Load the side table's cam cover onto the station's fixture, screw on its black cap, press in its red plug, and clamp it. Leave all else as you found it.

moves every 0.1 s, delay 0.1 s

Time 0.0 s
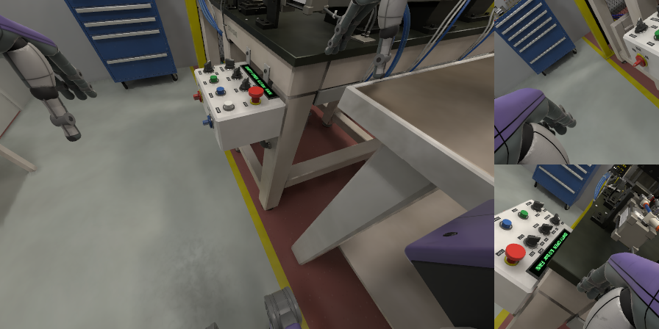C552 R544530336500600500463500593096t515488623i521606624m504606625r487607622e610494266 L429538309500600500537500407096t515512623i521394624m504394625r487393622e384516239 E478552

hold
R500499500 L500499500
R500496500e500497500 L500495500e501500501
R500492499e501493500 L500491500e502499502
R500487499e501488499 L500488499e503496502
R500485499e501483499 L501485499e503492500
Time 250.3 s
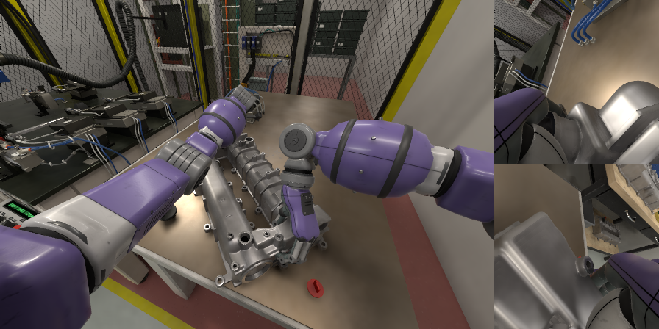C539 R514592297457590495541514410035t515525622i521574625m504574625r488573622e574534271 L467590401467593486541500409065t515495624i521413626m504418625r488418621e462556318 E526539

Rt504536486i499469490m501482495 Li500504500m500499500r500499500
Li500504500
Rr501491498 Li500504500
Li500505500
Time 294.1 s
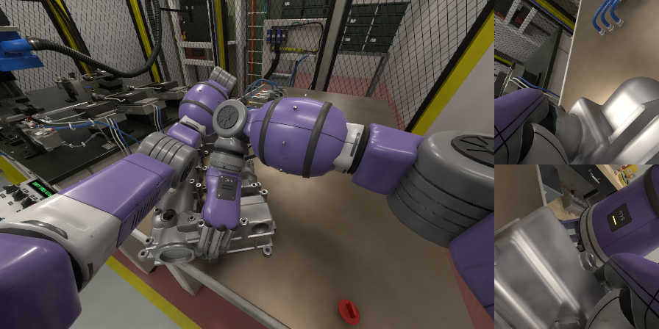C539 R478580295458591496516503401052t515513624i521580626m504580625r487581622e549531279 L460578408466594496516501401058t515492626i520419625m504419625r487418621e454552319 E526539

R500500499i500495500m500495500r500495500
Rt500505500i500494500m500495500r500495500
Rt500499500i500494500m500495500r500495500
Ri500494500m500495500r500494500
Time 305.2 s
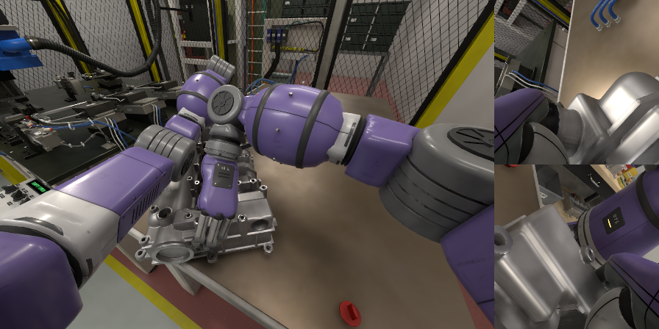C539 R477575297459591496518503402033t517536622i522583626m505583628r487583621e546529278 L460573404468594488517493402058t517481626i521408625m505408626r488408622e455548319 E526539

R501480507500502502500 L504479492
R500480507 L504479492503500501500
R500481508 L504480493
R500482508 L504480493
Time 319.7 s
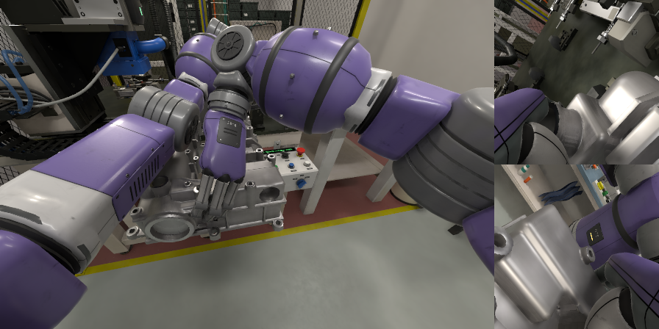C539 R480556299457590496519504402033t517536622i522584626m505584628r487584621e548521278 L461554406467593488518494402058t517480626i521408625m505408626r488407622e461531321 E526539

B484522500
B486519500
B487518499
B488516499
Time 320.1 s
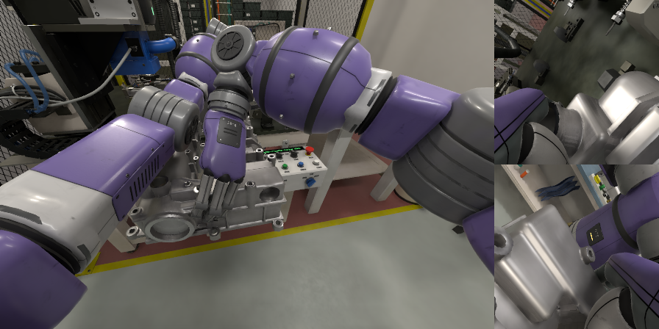C539 R480556299457590496519504402033t517536622i522584626m505584628r487584621e547521278 L461554406467593488518493402058t517480626i521408625m505408626r488407622e461531321 E526539

B490514500
B491512501
B492510500
B494508500
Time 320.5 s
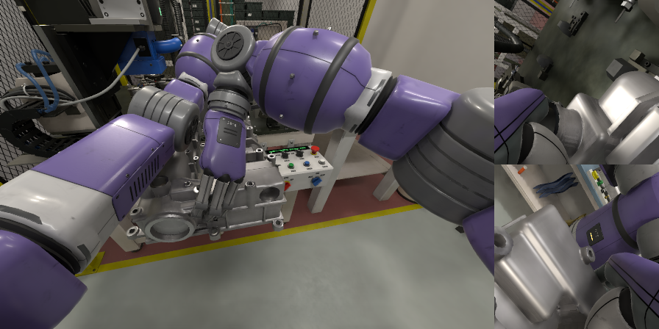C539 R480556299457590495519504402033t517536622i522584626m505584628r487584621e547521278 L461554406467593488518494402058t517480626i521408625m505408626r488407622e460531320 E526539

B496507500
B497505500
hold
hold
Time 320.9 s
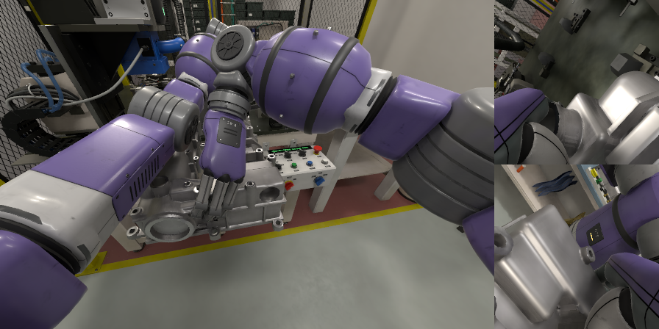C539 R480557299457590495519504402033t517536622i522584626m505584628r487584621e546521278 L461554406467593488518493402058t517480626i521408625m505408626r488407622e460531320 E526539

hold
hold
hold
hold
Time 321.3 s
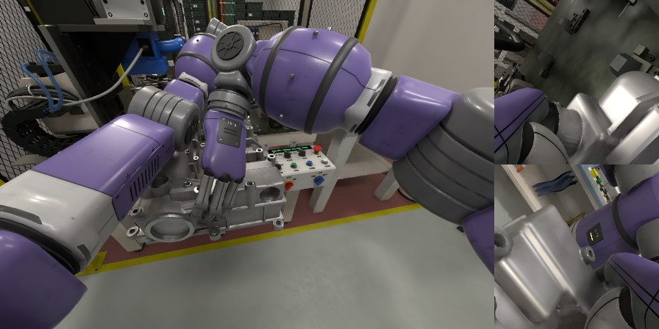C539 R480556299457590495520504402033t517536622i522584626m505584628r487584621e546521278 L460554406467593488518494402058t517480626i521408625m505408626r488407622e459531320 E526539

hold
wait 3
R501488506 L505486493503500501500
R502488506500502502500
R502488507 L506485493
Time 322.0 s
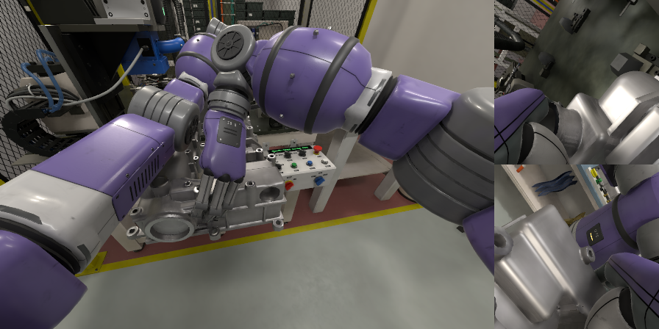C539 R480556299457590496520504402033t517536622i522584626m505584628r487584621e546521278 L461554406466593488518494402058t517480626i521408625m505408626r488407622e460531320 E526539

R502488507499502502500 L506485494503500501500
R501488507499502502500 L506485494503500502500
R501488506 L506485493
hold
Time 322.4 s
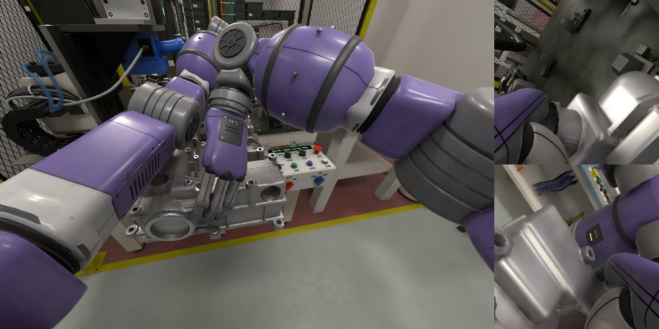C539 R480556299456590495520505402033t517536622i522584626m505584628r487584621e546521278 L461553406465593488519494402058t517480626i521408625m505407626r488407622e460530320 E526539

hold
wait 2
B501501500
B506504500
R501489507499502502500 B515509501
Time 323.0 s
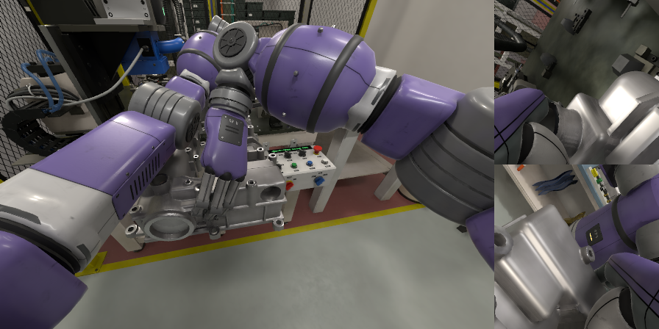C539 R480555299456590496520505402033t517536622i522584626m505584628r487584621e547521278 L461552406465593488519494402058t517480626i522408625m505407626r488407622e460530320 E526539

R501490509 L504489496 B524515501
B532520501
R501491510499502501500 B539525501
B546529502
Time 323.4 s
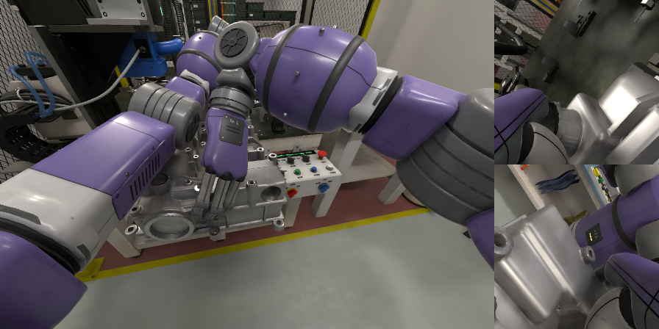C539 R480555299456589496520505402033t517536622i522584626m505584628r487584621e547521275 L461553406465593488519494402058t517480626i521408625m505408626r488407622e461530318 E526539

B552533502
B555535502
B557537502
B559538503
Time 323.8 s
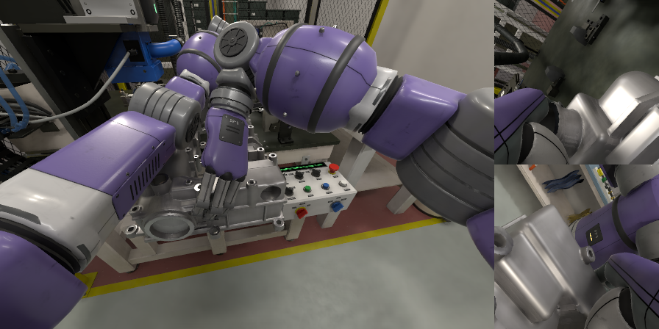C539 R480555299456590496520505402033t517536621i522584626m505584628r487584621e547521274 L461553406465593488519494402058t517480626i522408625m505408626r488407622e461530316 E526539

B558537503
B557536502
B554534502
B551532502
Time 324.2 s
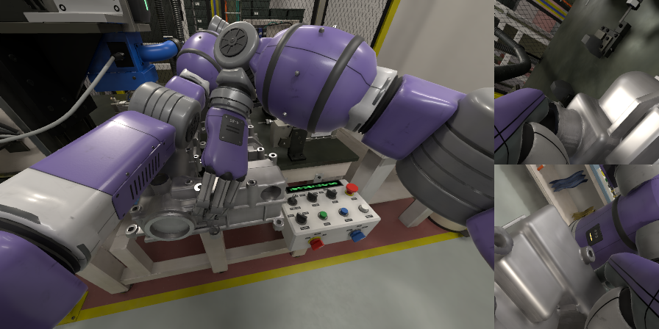C539 R480555299456590496520505402033t517536622i522584626m505584628r487584621e547521274 L461553406465593488519494402058t517480626i521408625m505408626r488407622e461530317 E526539

B545529502
B538525501
B531520501
B522514501
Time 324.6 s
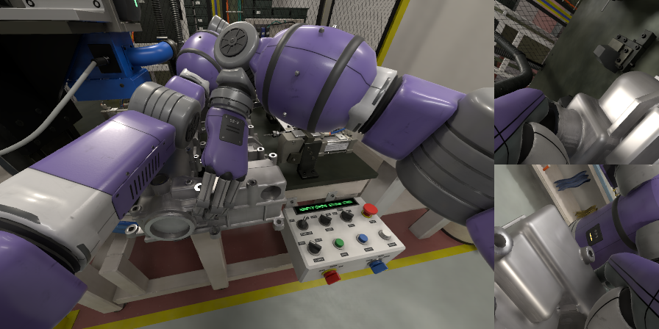C539 R480556299456590495520505402033t517536622i522584626m505584628r487584621e547521275 L461553406465593487519494402058t517480626i521408625m505407626r488407622e461530318 E526539

B514509501
hold
hold
hold
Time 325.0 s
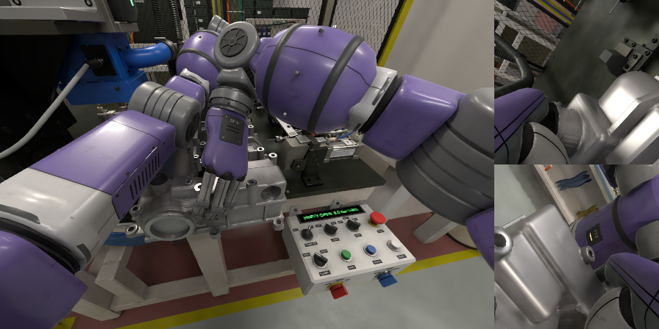C539 R480556299456590495520505402033t517536622i522584626m505584628r487584621e547521277 L461553406465593487519494402058t517480626i521408625m505407626r488407622e461530320 E526539

hold
hold
hold
hold
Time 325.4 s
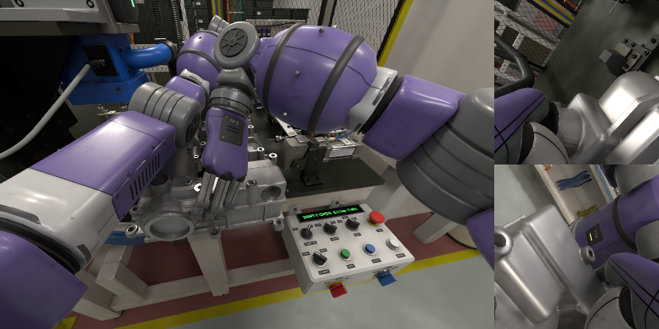C539 R480555299456590496520505402033t517536622i522584626m505584628r487584621e547521278 L461553406465593488519494402058t517480626i521408625m505408626r488407622e460530320 E526539

hold
hold
B505504500
B514511500
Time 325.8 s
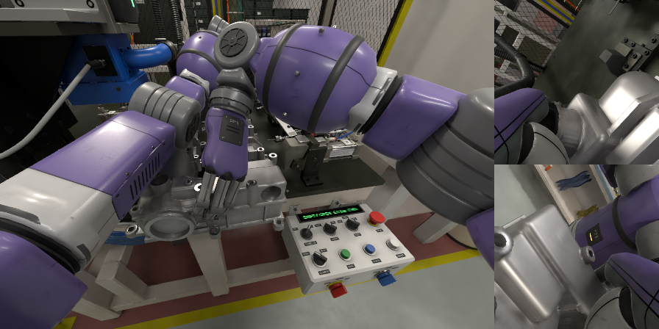C539 R480555299456590496520505402033t517536622i522584626m505584628r487584621e547521278 L461552406465593488519494402058t517480626i521408625m505408626r488407622e460530320 E526539

B523519499
B531525499
R500491510 B537530499
B541533500
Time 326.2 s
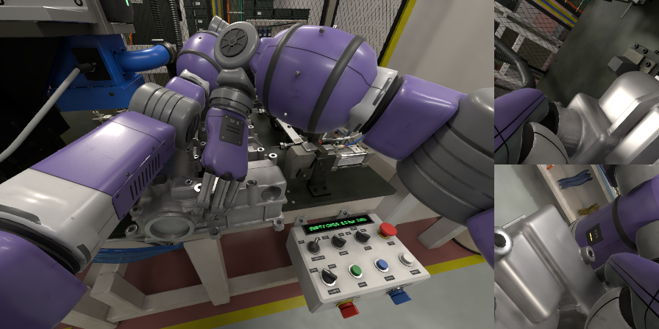C539 R480555299456590496520505402033t517536622i522584626m505584628r487584621e548521275 L461553406465593488519494402058t517480626i521408625m505408626r488407622e461530318 E526539

B543534499
B541533499
B538531499
B533527500
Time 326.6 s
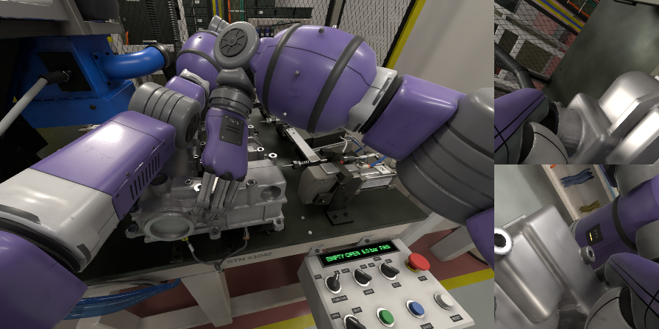C539 R480556299456590495520505402033t517536622i522584626m505584628r487584621e547521275 L461553406465593487519494402058t517480626i521408625m505407626r488407622e461530317 E526539

B526521500
B518514499
B508507499
hold
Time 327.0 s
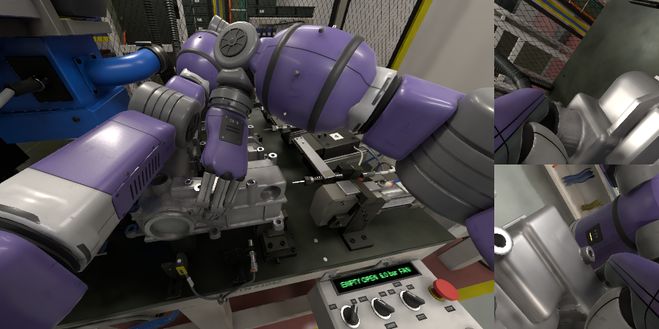C539 R480556299456590495520505402033t517536622i522584626m505584628r487584621e547521276 L461553406465593487519494402058t517480626i521408625m505407626r488407622e461530319 E526539

hold
L505486492
hold
hold
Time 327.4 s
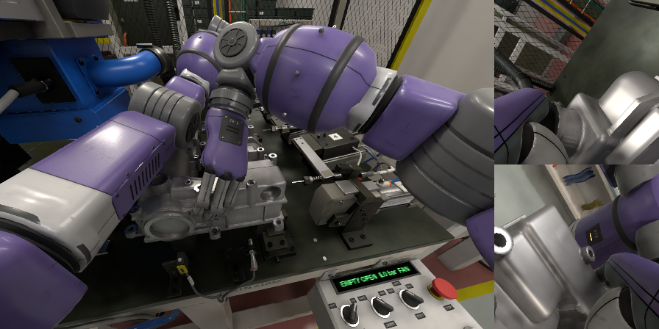C539 R480555299456590496520505402033t517536622i522584626m505584628r487584621e547521278 L461552406465593488519494402058t517480626i521408625m505408626r488407622e460530321 E526539

hold
hold
hold
hold
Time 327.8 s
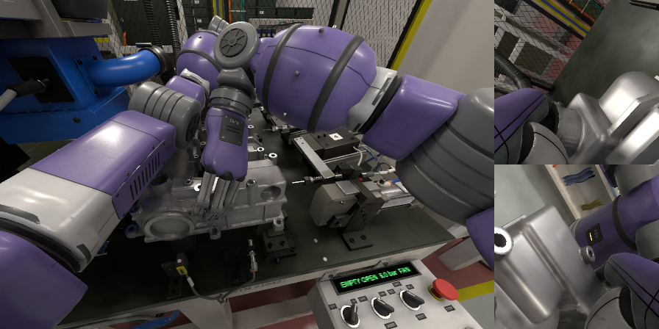C539 R480555299456590496520505402033t517536622i522584626m505584628r487584621e547521278 L461552406465593488519494402058t517480626i521408625m505408626r488407622e461530320 E526539

hold
hold
R502490506 L505488494
R503491507 L506489494
R504492508 L508490494
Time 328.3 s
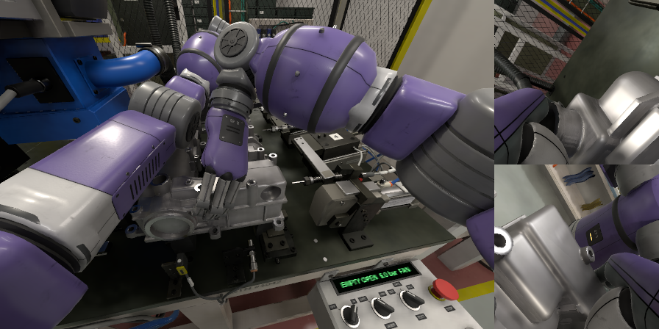C539 R480556299456590496520505402033t517536622i522584626m505584628r487584621e547521278 L461553406465593488519494402058t517480626i521408625m505408626r488407622e461530320 E526539

R505493508 L509491495
R506494508 L510492495
R506495508 L510492496
R506496509 L511494496
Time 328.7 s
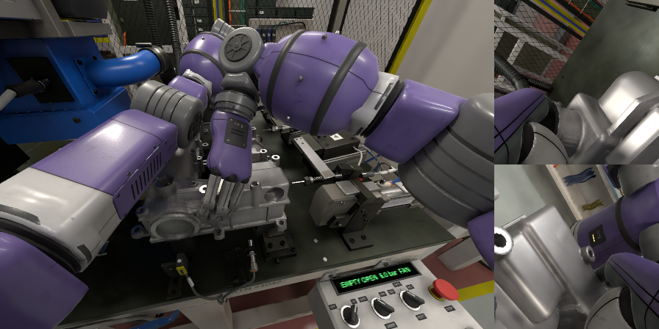C539 R482557299456589496520505402033t517536621i522584626m505584628r487584621e548522278 L463554407465593488519494402058t517480626i521408625m505407626r488407622e462529320 E526539

R506497509 L510495496
R505498508 L509496495
R503499507 L507497495
R501500507 L506498495
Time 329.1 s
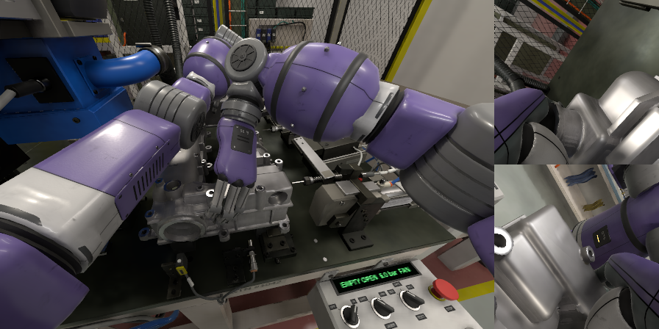C539 R484560300456590496520505402033t517536621i522584626m505584628r487584621e549524278 L464557407465593488519494402058t517480626i521408625m505407626r488407622e463529320 E526539

R501500507 L505498495
R501498507 L505497495
R501497506 L505496494
R501496506 L505495494
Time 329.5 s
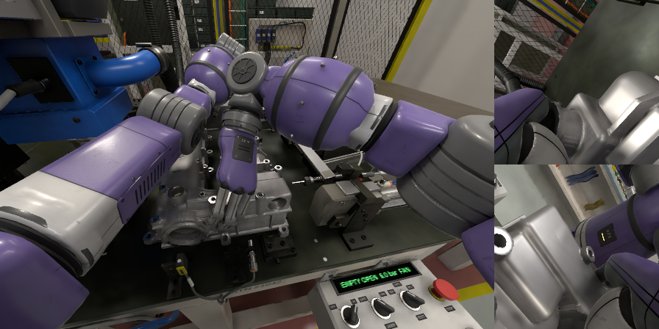C539 R484565300456589496520505402033t517536621i522584626m505584628r487584621e550527278 L464561407465593488519494402058t517480626i521408625m505407626r488407622e463532320 E526539

R501495506 L505493494
R501493507 L505492494
R501492507 L505491494
L505490494
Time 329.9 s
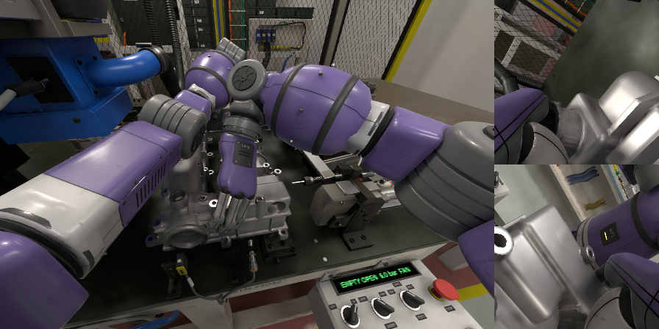C539 R484567300456589496520505402033t517536621i522584626m505584628r487584621e550528278 L464564407465593488519494402058t517480626i521408625m505407626r488407622e462535320 E526539

hold
hold
R500490506
R500491507 L506490494
R501493507 L506492494
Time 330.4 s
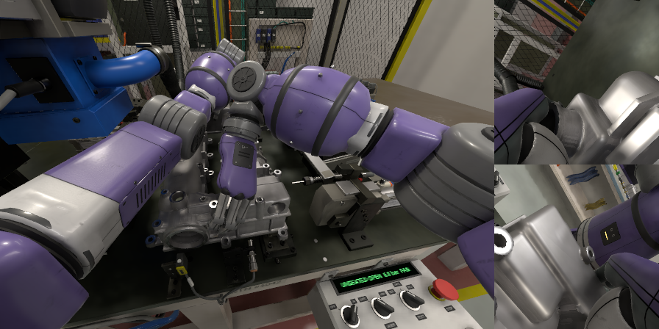C539 R484567300456589496520505402033t517536621i522584626m505584628r487584621e550529278 L464564407465593488519494402058t517480626i521408625m505407626r488407622e462535320 E526539

R501494507 L505494494
R501495507 L505494494
R501496507 L505495494
R501496507 L505495494
